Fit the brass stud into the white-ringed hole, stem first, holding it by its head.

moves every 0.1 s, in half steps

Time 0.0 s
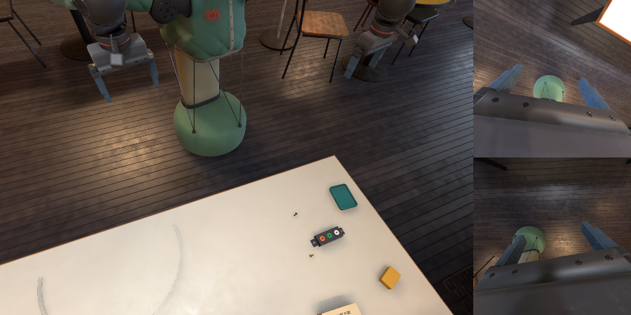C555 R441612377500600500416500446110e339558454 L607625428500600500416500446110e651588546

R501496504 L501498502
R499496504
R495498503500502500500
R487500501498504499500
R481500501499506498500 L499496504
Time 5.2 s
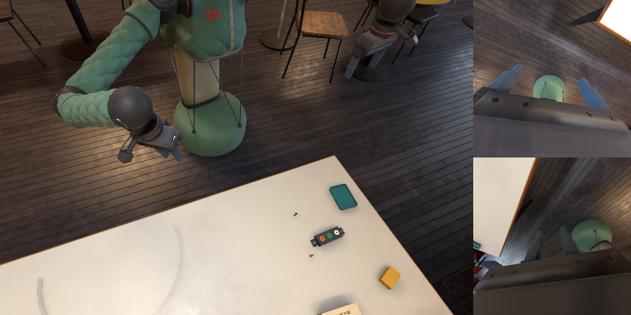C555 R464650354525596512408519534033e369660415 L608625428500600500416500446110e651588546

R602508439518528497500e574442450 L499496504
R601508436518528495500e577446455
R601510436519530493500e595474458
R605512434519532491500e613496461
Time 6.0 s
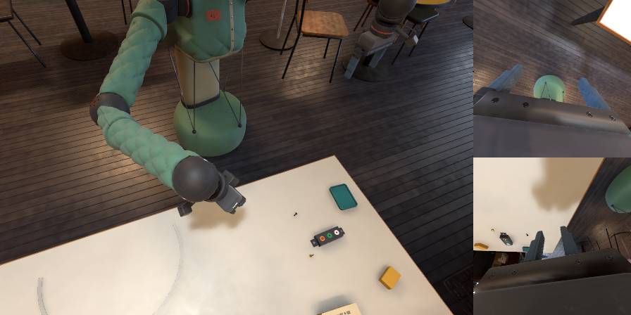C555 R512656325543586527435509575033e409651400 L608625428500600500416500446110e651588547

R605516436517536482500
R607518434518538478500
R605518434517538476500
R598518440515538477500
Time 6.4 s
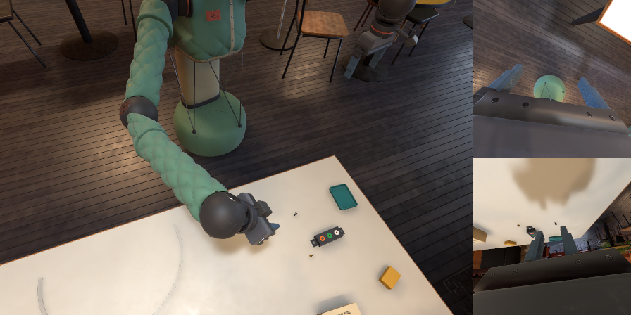C555 R535660311561575526457504590033e432651398 L608625428500600500416500446110e651588547

R587518447513536477500
R573516454508532477500
R561516459506528479500
R548512468505524483500
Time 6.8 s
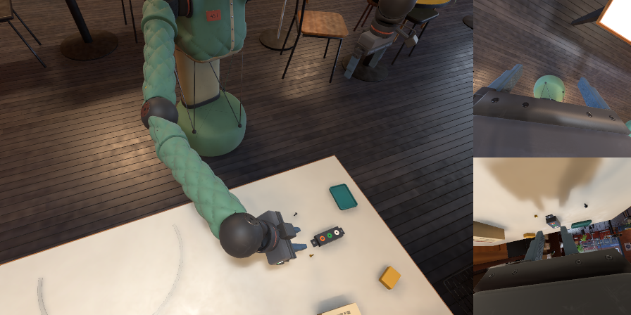C555 R552663301576562516478501598033e446652400 L608625428500600500416500446110e651588547

R538512475504522487500
R526508482501516488500
R516504486501512490500
R510500492
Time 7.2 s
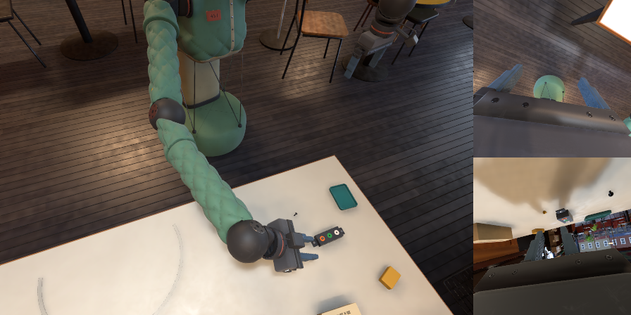C555 R559665296583555509490500599033e450654401 L608625428500600500416500446110e651588547

R504498499501504498500
R501496502
hold
hold
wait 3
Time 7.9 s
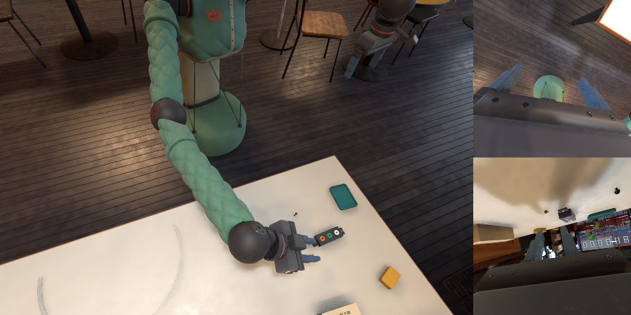C555 R560666296583555508491500600033e451654401 L608625428500600500416500446110e651588547

hold
R501500504499498498487
R503508503499496496500
R505520504500492494500
R503526505500490492500
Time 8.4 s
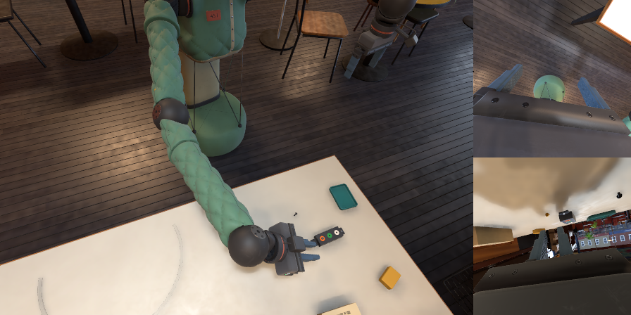C555 R561668296585552510488500599020e454654401 L608625429500600500416500446110e651588547

R502528507500492494500
R498524508501494496500
R496516507501496496500
R498510508
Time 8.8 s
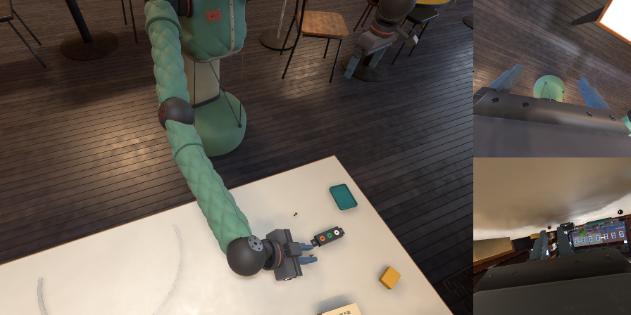C555 R561674296586549515483500599020e458654402 L608625428500600500416500446110e651588547

R498506508501498498500
R498500506
hold
hold
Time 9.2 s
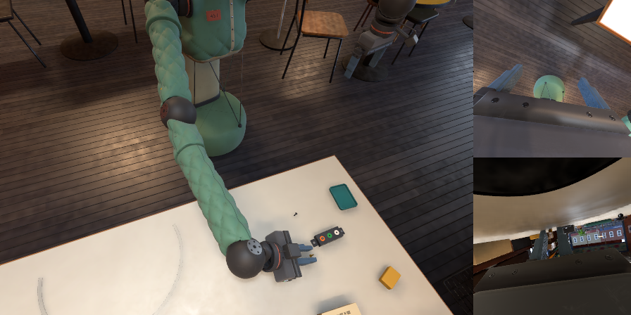C555 R561675296586548516482500598020e459653402 L608625429500600500416500446110e651588547

R498498508
hold
hold
R498498508500500500480
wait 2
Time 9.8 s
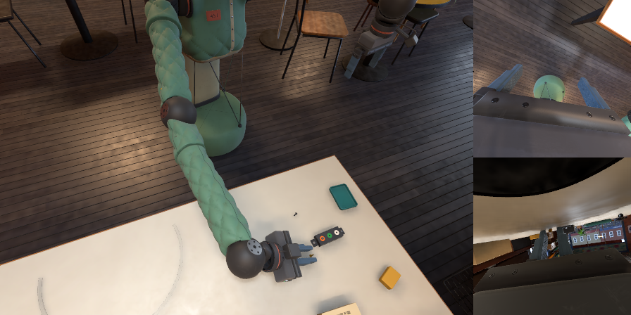C555 R561675296586548516482500598014e460653402 L608625429500600500416500446110e651588547

hold
hold
hold
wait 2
R495492509498500501500
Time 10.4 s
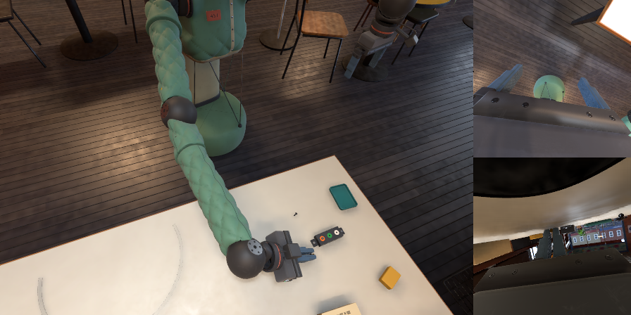C555 R561675296586548516482500598006e460653402 L608625429500600500416500446110e651588547

R497484510493500502500
R501472511477492508500
R506464514458484515500
R512460518445476520500
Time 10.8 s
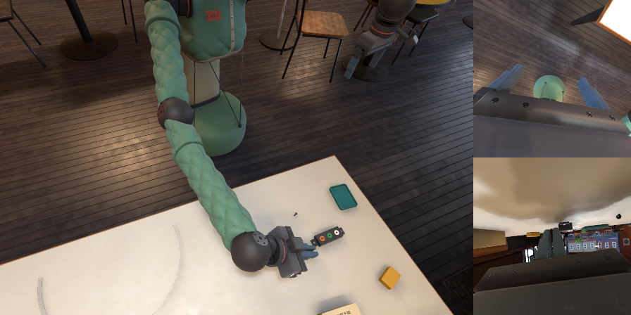C555 R562673297584553514477510597006e456654402 L608625428500600500416500446110e651588547

R515464521439470525500e509464496
R522466525438466529500
R526470528440462531500
R529476529443458532500
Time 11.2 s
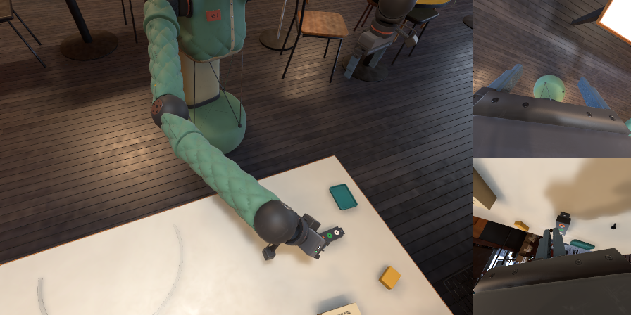C555 R567665302568574502448546572006e454649400 L608625429500600500416500446110e651588547

R531482529447458533500
R531486529451456536500
R531490529454452539500
R530492527458450540500
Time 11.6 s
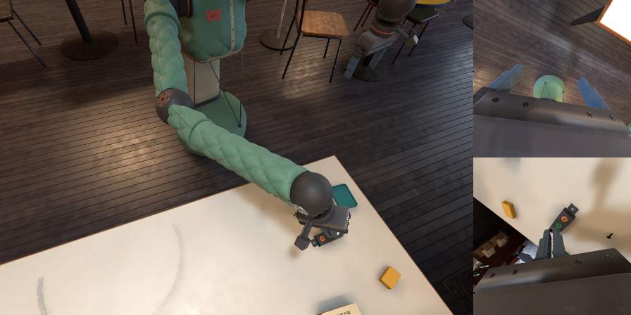C555 R573663307548587491418548530006e459642400 L608625428500600500416500446110e651588547

R527498524462450541500
R521500520468452539500e570458515
R516500517473456536500e569462515
R509500511479462532500e564472518
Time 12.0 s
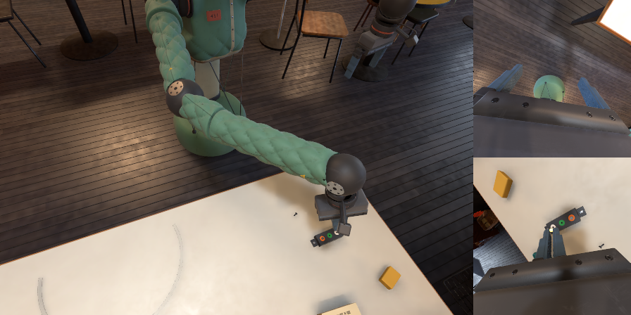C555 R578664311526595481404525489006e467634402 L608625429500600500416500446110e651588547

R508502510484468527500e564480518
R503502505489472524500e561482521
R501500504491478518500
R499498504494486513500
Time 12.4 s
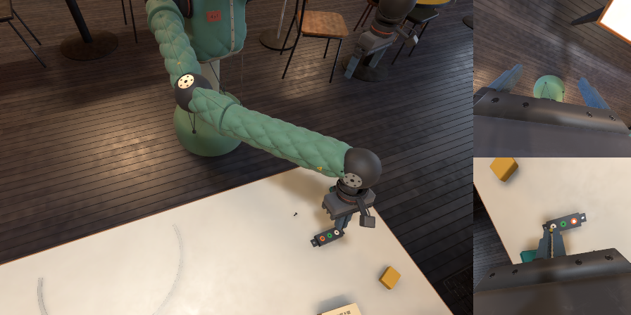C555 R580665312514596476406506467006e473630404 L608625429500600500416500446110e651589547

R497498503495490509500
R497500503498494506500
R498498501499496504500
hold
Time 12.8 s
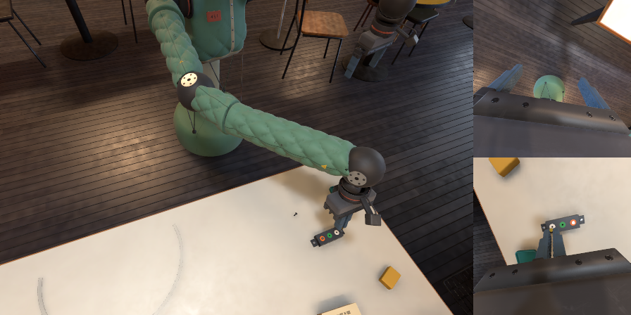C555 R580665312510596475408500462006e475629404 L608625429500600500416500446110e651588547

R499496504
hold
hold
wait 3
R498504501
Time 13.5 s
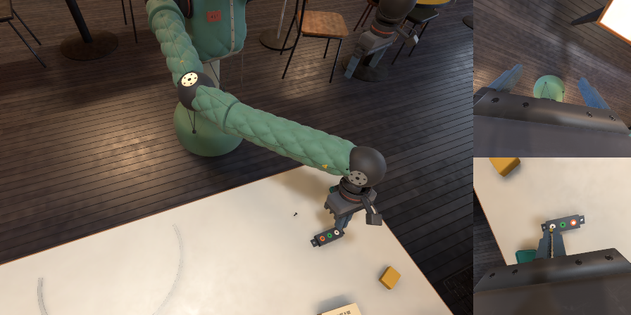C555 R580665312510596475408500462006e475629404 L608625429500600500416500446110e651588547

R498510501
R498518501
R498520501
R497518503502500501500
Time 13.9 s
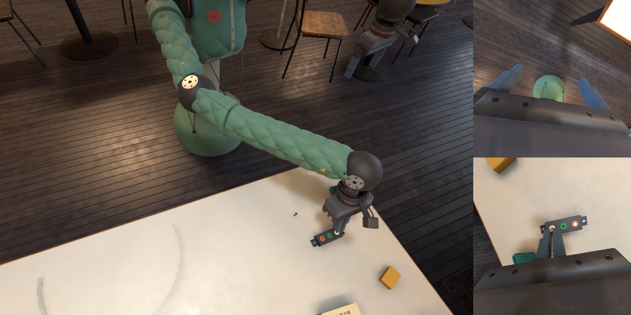C555 R580669312510596475408500462006e475631404 L608625429500600500416500446110e651588547

R497510503
R497504503
R496502501
R498500501
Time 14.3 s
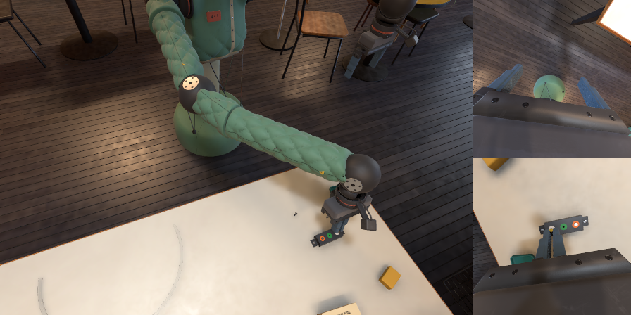C555 R580671312510597476408500462006e476632404 L608625429500600500416500446110e651588547

hold
R497500503
hold
R495502503
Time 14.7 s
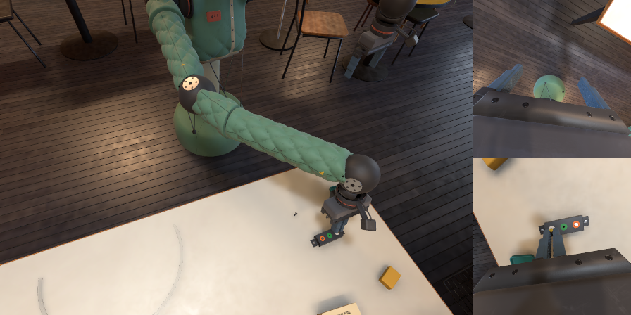C555 R580672312510597476408500462006e476633404 L608625429500600500416500446110e651588547

hold
R498500501
hold
hold
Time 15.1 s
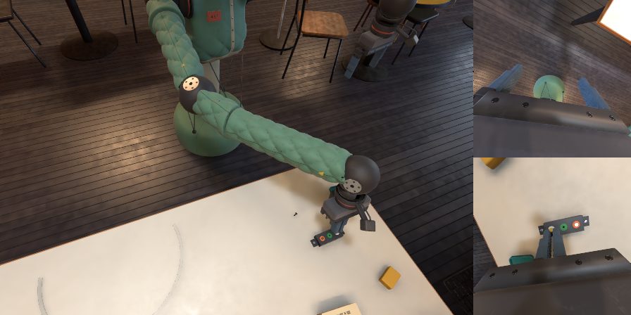C555 R580672312510597476408500462006e476633405 L608625429500600500416500446110e651588547

R498498501502500501500
R497498503506500502500
R497500503512500503500
R496500505517500507500
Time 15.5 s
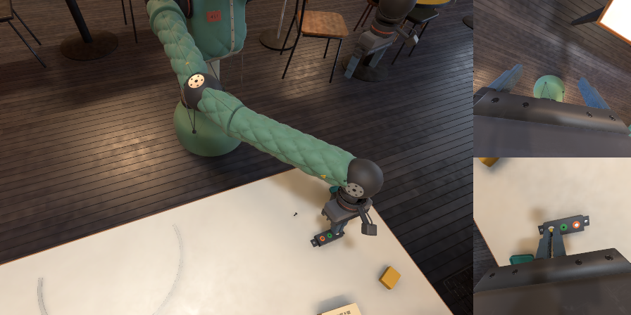C555 R580672312508598481408500462006e480631406 L608625429500600500416500446110e651588547

R495500509519500507500
R495502509513500504500
R495504509
R493504509500500500500
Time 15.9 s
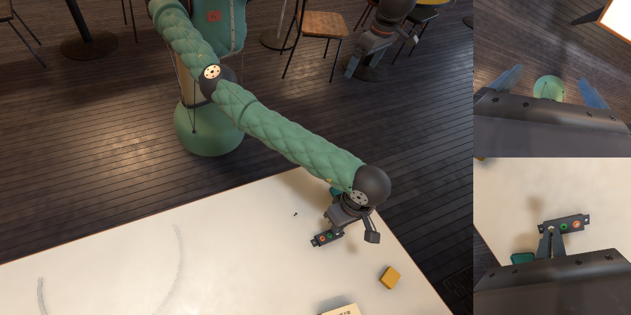C555 R580673312504599490408500462006e491627411 L608625429500600500416500446110e651588546

hold
R493504509
hold
hold
hold
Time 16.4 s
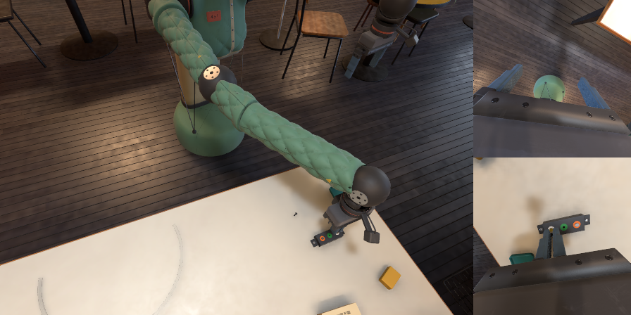C555 R580673312504599490408500462006e491627411 L608625429500600500416500446110e651589547

R493498509501500498513
hold
hold
hold
R495496509
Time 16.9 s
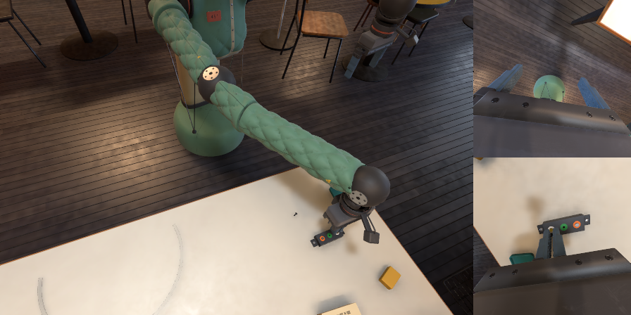C555 R580673312504599490408500462006e490627411 L608625429500600500416500446110e651588547

hold
hold
hold
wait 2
R492498508
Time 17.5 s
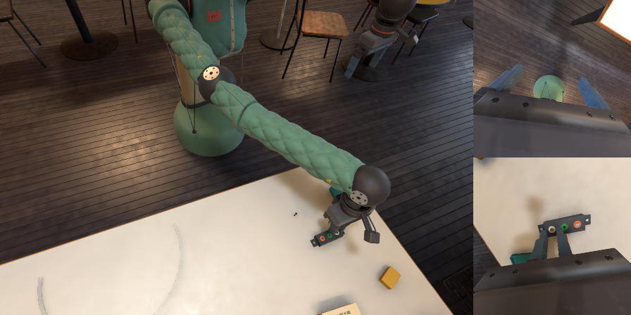C555 R580673312504599490408500462019e490627411 L608625429500600500416500446110e651588547

R490498506
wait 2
R493496509
hold
R493494509
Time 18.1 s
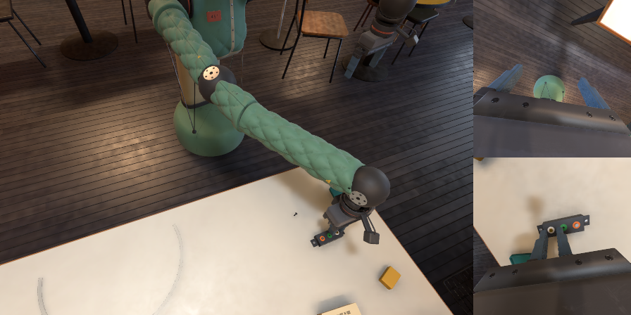C555 R580673312504599490408500462019e490627411 L608625429500600500416500446110e651588547

R493486509
R493472510
R490452514
R487440515
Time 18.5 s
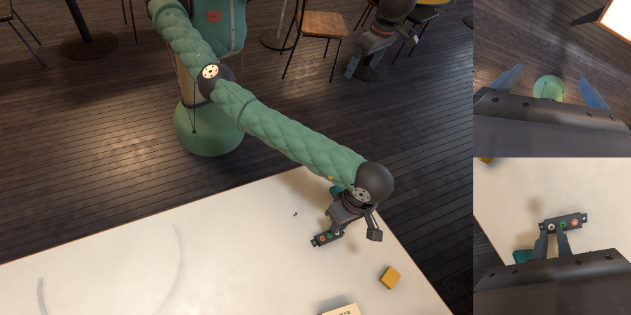C555 R580668312504599490408500462019e489625410 L608625429500600500416500446110e651588547

R487436515
R487444515e516470509
R490458514
R490470512500500500500
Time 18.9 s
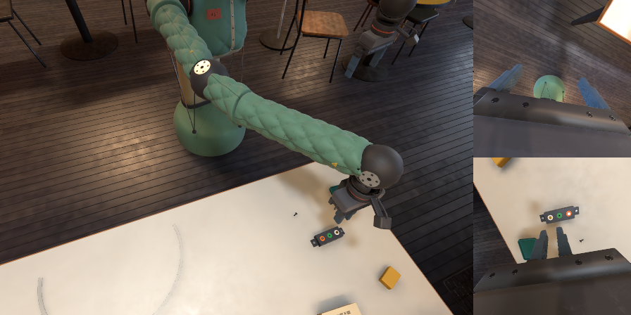C555 R578656314505599490408500462019e485620408 L608624429500600500416500446110e651587547

R491486510
R495488505
R496492505
hold
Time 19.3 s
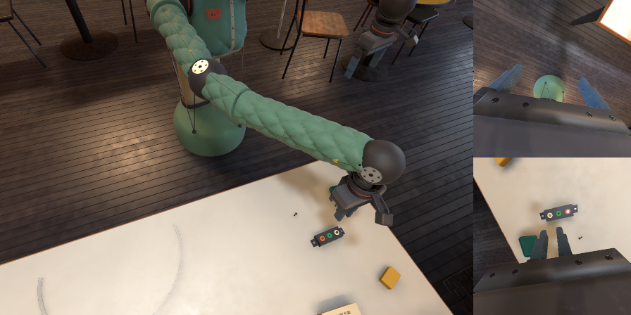C555 R578655315504599490408500462019e484620408 L608625429500600500416500446110e651587547

hold
hold
hold
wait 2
R497498503
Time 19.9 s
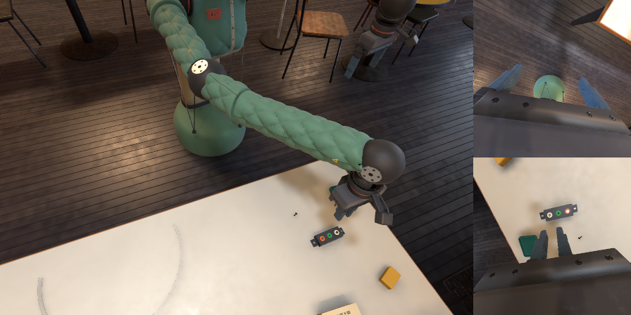C555 R578654315504599490408500462019e484620408 L608625429500600500416500446110e651587547

hold
hold
hold
hold
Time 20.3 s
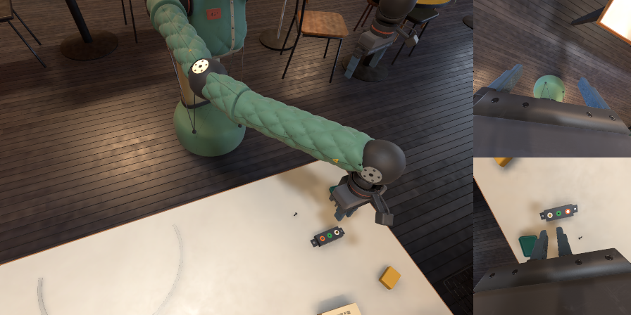C555 R578655315504599490408500462019e484620408 L608625429500600500416500446110e651587547

hold
R496498505
hold
hold
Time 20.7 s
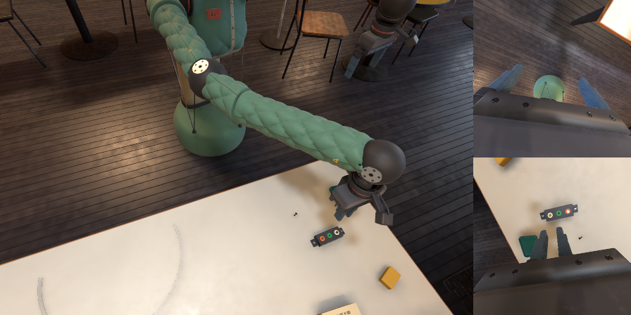C555 R578655315504599490408500462019e484620408 L608625429500600500416500446110e651587547

done
